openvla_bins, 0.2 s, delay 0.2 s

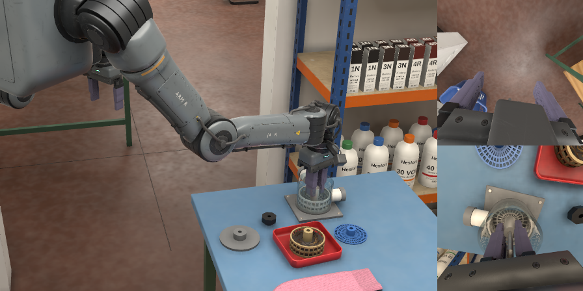R 248 111 1699, -2 88 48, -80 28 -53, 19. L -343 -138 2019, -2 87 49, 79 31 -53, 94. Base. Camera 975, 2 -87 -49

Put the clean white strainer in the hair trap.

128 128 128 128 128 128 102 128 128 128 128 128 128 255 128 128 128
